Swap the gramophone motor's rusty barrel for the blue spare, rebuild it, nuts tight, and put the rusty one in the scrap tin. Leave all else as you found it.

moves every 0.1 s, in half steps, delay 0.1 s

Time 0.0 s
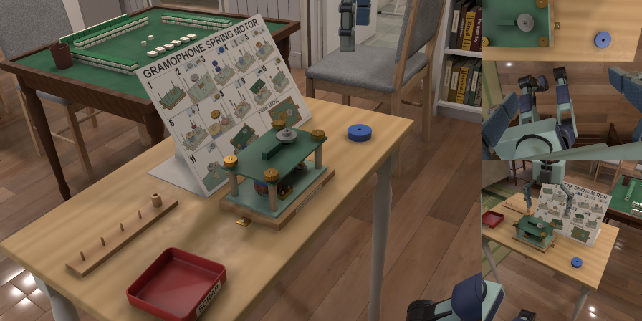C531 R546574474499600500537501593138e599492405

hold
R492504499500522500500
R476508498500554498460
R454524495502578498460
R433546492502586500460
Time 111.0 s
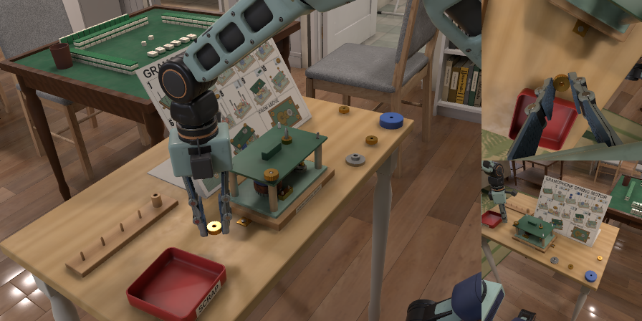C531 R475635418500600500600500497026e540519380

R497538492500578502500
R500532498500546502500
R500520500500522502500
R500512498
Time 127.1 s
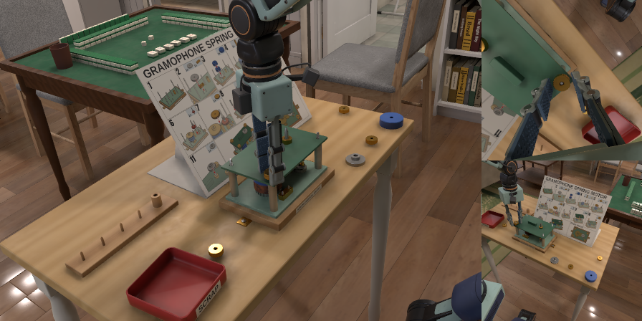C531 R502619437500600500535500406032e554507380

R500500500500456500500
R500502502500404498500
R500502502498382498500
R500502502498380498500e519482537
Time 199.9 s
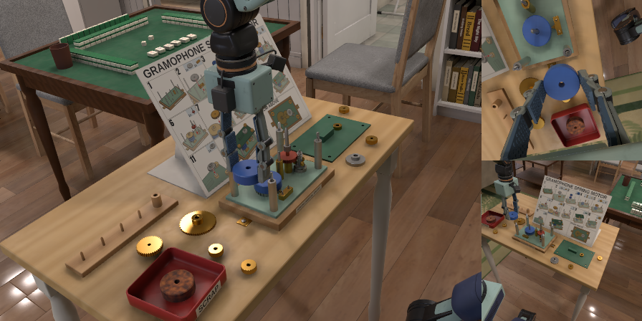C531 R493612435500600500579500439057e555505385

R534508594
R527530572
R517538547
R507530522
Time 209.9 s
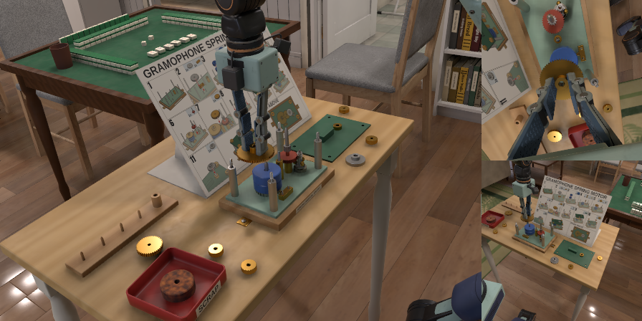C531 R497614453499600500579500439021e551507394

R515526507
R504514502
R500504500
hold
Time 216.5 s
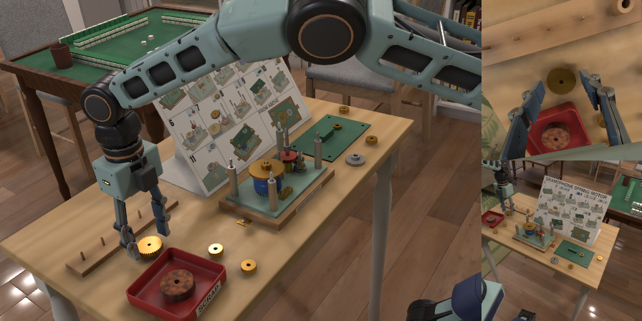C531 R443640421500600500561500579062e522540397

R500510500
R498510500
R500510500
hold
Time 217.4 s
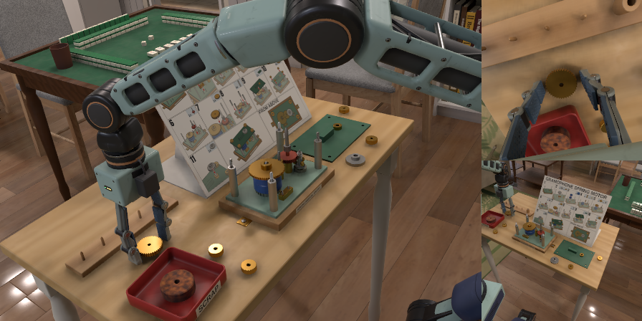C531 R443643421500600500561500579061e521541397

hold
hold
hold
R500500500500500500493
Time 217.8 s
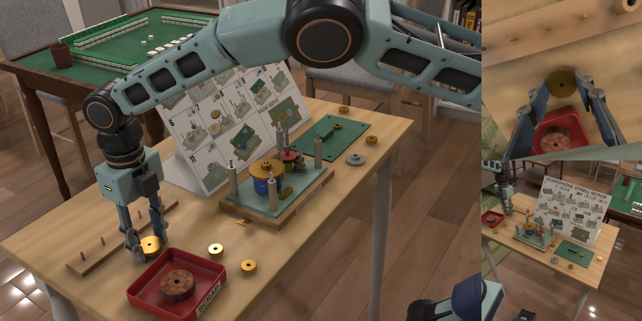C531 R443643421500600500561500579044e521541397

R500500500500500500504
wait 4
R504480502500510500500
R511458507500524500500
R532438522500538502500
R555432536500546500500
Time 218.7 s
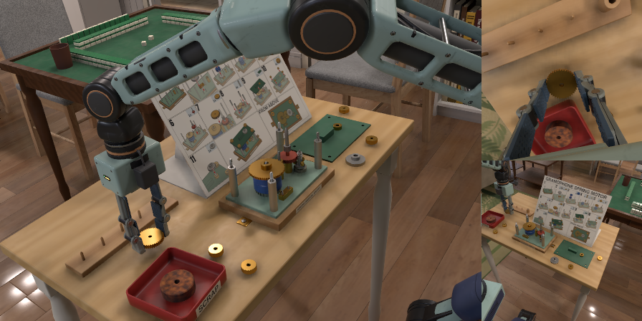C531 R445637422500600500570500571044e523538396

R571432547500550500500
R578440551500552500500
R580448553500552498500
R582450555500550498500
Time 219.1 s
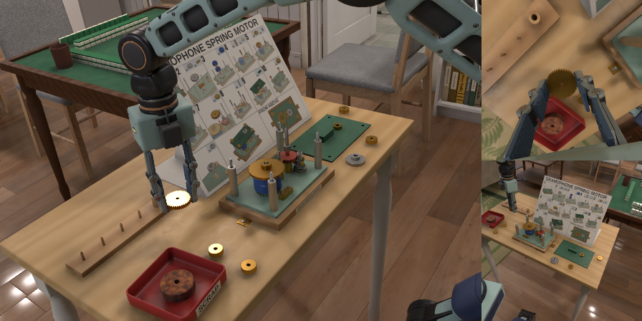C531 R461624432499600500592501540044e533523396

R582454557500550498500e544458499
R584456557500550498500
R584460555500550498500
R586462556502552498500
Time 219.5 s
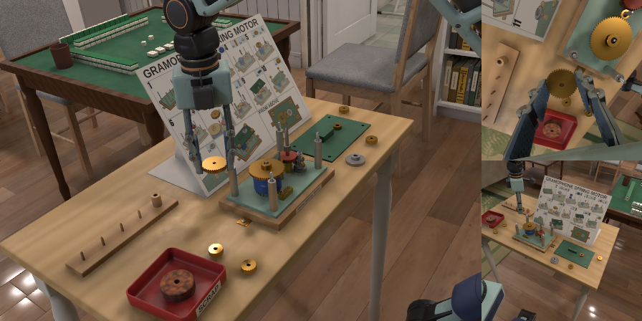C531 R478614444499600500600501503044e543513396

R586466556502552498500
R584470557500550498500
R582474557500550500500
R576482551500550500500
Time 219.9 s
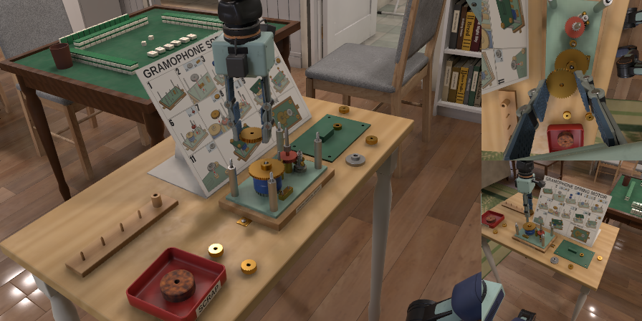C531 R497607457500600500594500465044e553506398

R552500535500542498500
R529520520500534498500
R511540507502518498500
R504550502
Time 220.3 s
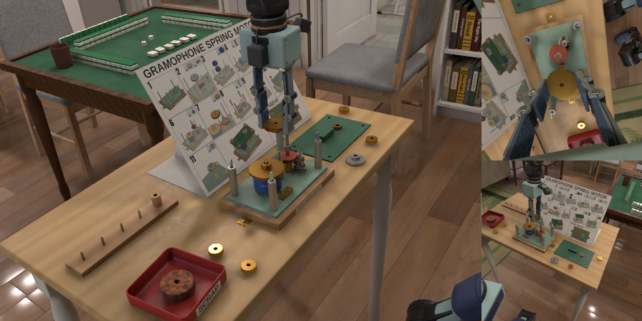C531 R506609463500600500580500439044e556504400

R500550500
R500540500
R500522500
hold
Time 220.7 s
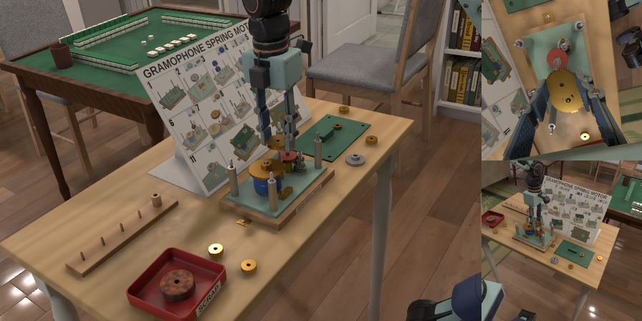C531 R507619464500600500579500439044e551507401

hold
R500500500
R500502498
R500506498
R500508498
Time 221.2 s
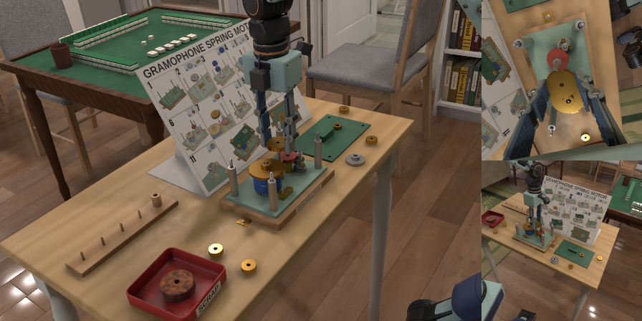C531 R507619464500600500579500439044e551507401

R500510500e490506497
R500510500
R500510500
R500508500
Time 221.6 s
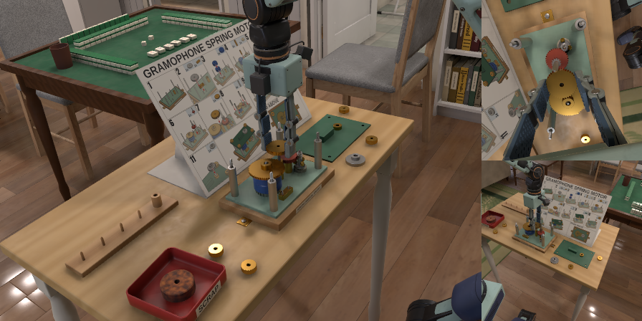C531 R507622463500600500579500439044e549508400

R500508500
R500508500
R500510500
R500510500
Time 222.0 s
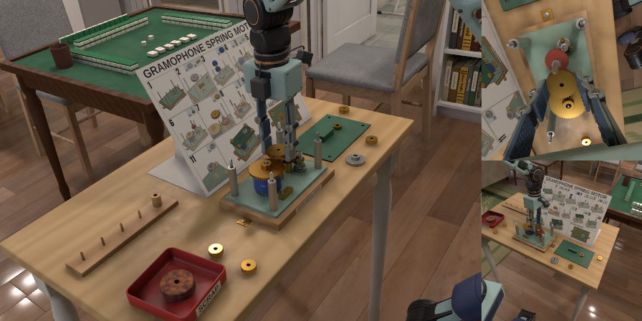C531 R506624463500600500579500439044e549509401

R500510500
R500510500
R500510500
R500500500
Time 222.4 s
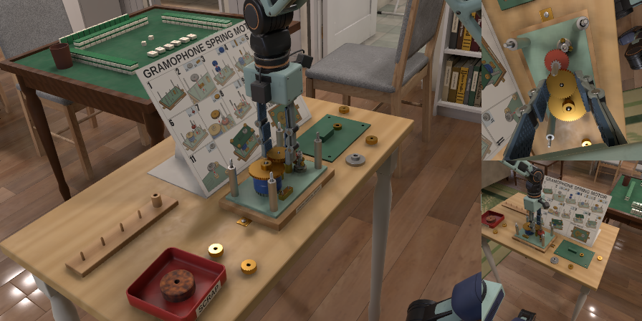C531 R507625463500600500580500439044e548509401

hold
hold
hold
hold
hold
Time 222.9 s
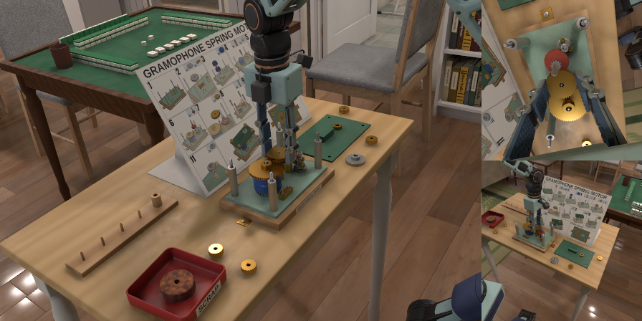C531 R506625463500600500579500439044e548509401

R500500500500500500517
hold
hold
hold
hold
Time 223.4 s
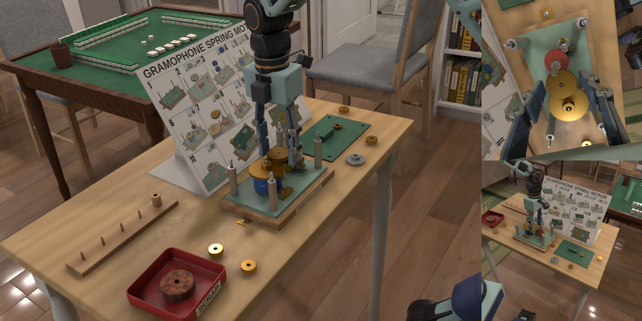C531 R506625463500600500579500439062e548509401

hold
R500482500
R500460500
R504440506
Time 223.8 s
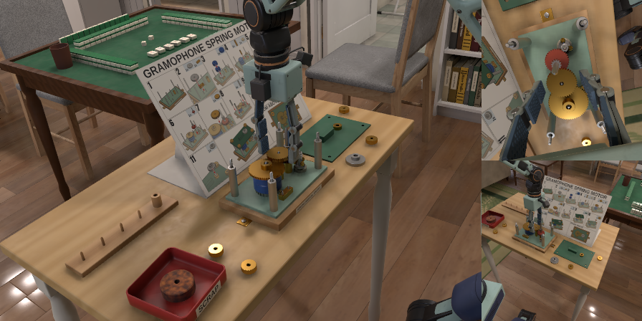C531 R506623463500600500579500439062e548509401

R511432517500502500468
R527440538
R538458558
R547484571
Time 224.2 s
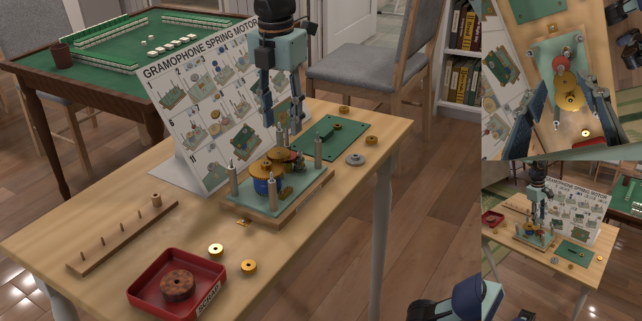C531 R511610469500600501579501439048e555505401

R553504579
R556520582
R554530581
R553538579
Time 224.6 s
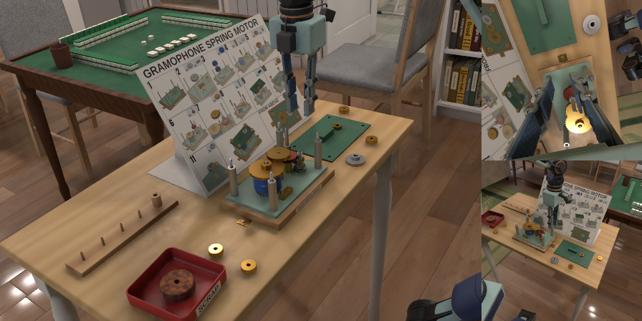C531 R522611486500600500579500439030e554506411

R551546575
R549552573500500500500e478536560
R547558571
R542564563
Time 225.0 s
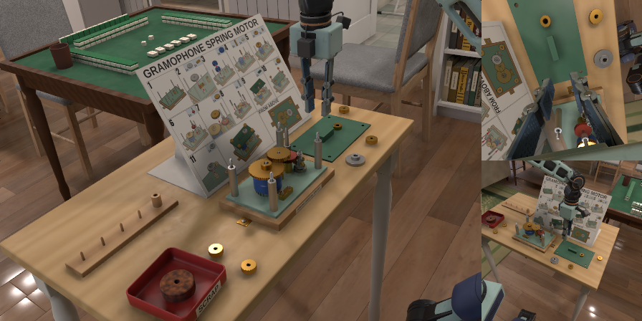C531 R533622503500600499579500439030e550513424

R538566554502500500500
R524560536
R511546517
R504524506
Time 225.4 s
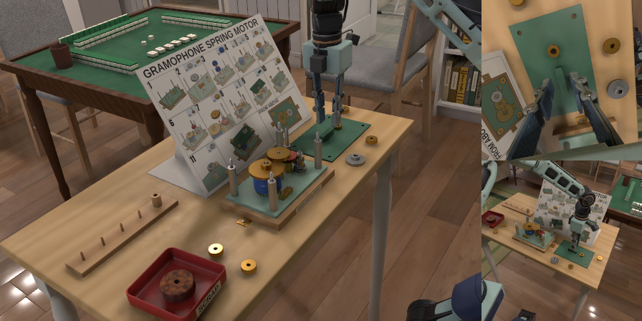C531 R539635513500600499579500439030e547521437

hold
R500500500
hold
hold
R498502500
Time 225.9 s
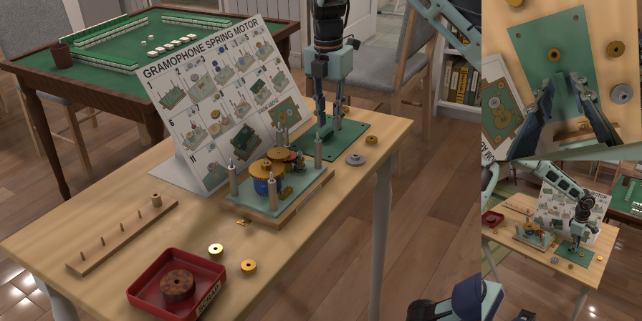C531 R539637513500600500579500439030e547523438

R496506502
R498508502
R500510500
R500510500
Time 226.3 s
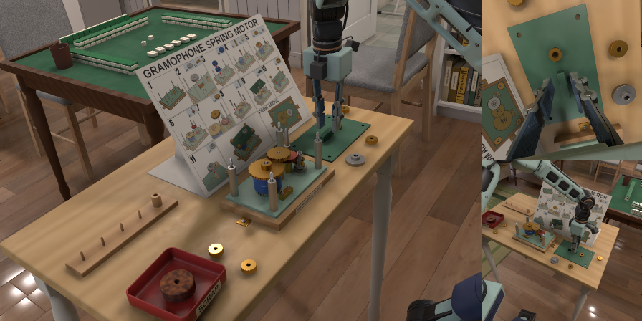C531 R539638514500600500579500439030e546523439

R500510500
R500508500
R500508500500502500500
R500510500
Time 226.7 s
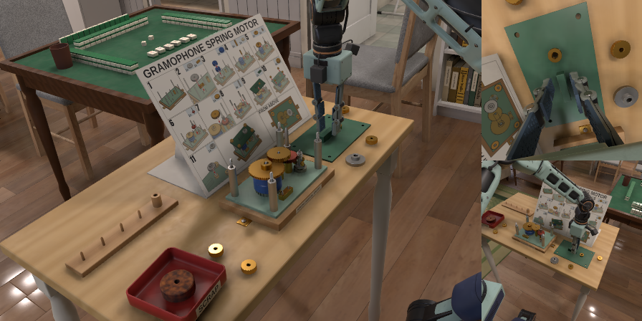C531 R539640514500600500579500439030e546524439

R500510500
R500510500
R500510500
hold
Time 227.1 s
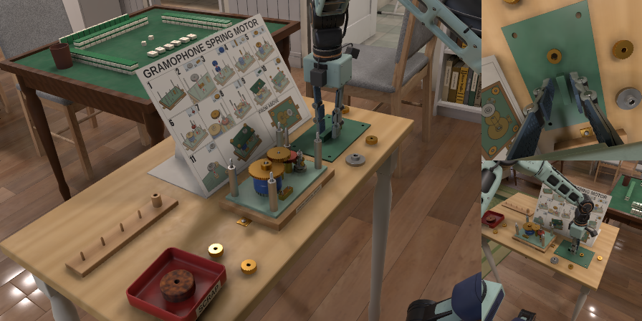C531 R539643514500600500578500438030e545525440

hold
hold
R500500500500500500470
hold
hold
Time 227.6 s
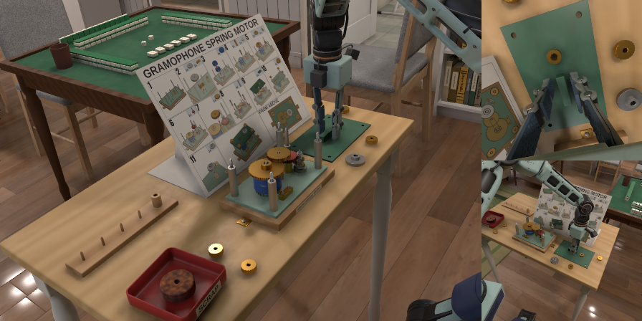C531 R539643514500600500578500438027e545525440

hold
hold
hold
hold
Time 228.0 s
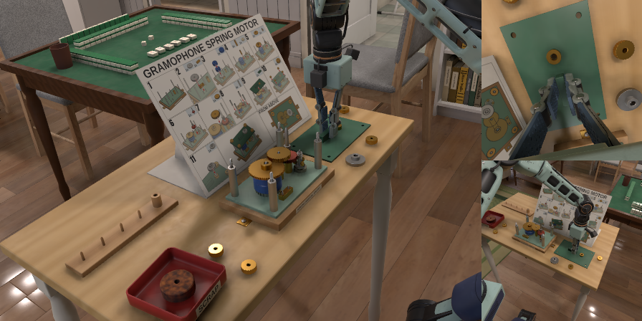C531 R539643514500600500578500438013e545525440

hold
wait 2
R500476500
R498450498
R493420492
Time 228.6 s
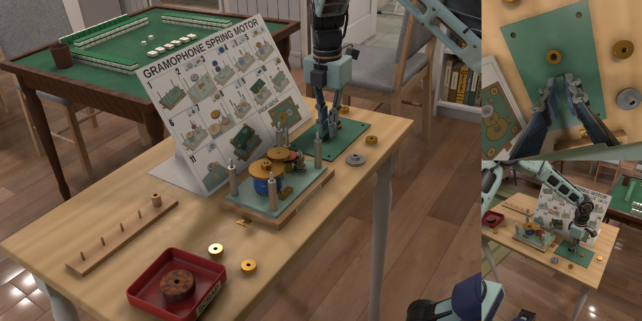C531 R539642514500600500578500438013e546525440

R487402481
R476398466
R467406450500498500500
R458422437e512462433
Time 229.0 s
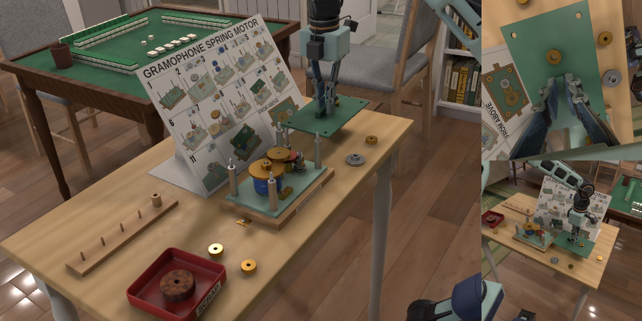C531 R536623509500600500578500438013e550515431

R449434425
R444450420
R442462414
R442474412
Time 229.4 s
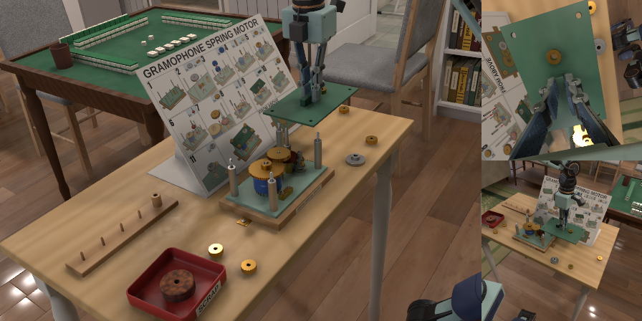C531 R526608494500600501579500439013e553508416

R440482410
R438492408
R442498412
R449508423
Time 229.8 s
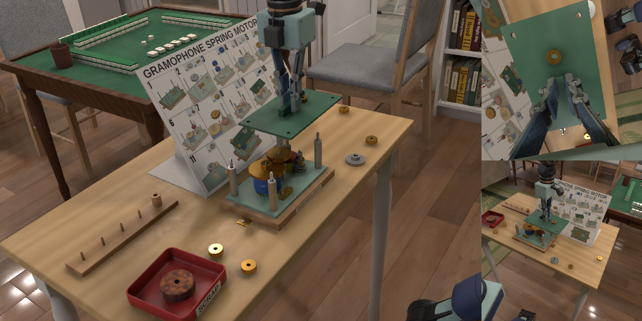C531 R513605474501600501579500439013e556504404

R460512443500498502500
R478512467
R493508488
R500504498
